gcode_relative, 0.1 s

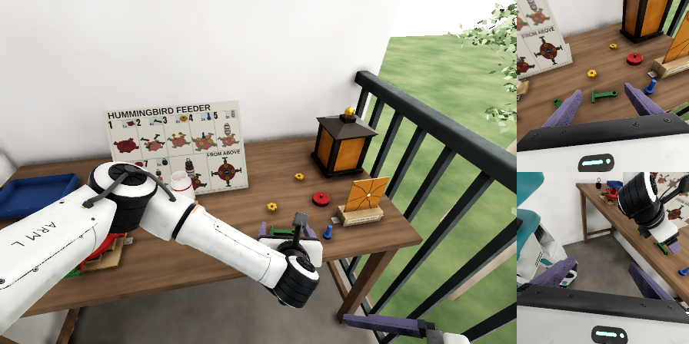R 274 -103 856, 14 81 -57, 99 -17 0, 128. L 550 36 816, 81 14 -57, 17 -99 0, 103. Base. Head 13 40. Camera 153 19 1345, 75 17 -64, 22 -97 0

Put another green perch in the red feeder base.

T2 G91 G1 X3.4 Y0.8 Z-5.0
